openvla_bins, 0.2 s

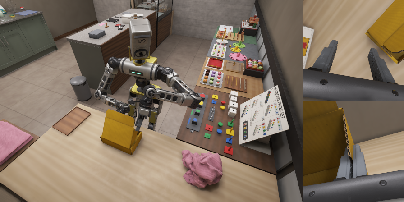R -295 155 1008, -46 48 -75, -88 -29 36, 2. L -78 142 844, -33 92 21, -12 -26 96, 56. Base. Camera 1780, 0 -72 -69

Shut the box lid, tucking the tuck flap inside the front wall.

128 128 128 128 128 128 1 97 115 125 128 178 128 130 128 128 128
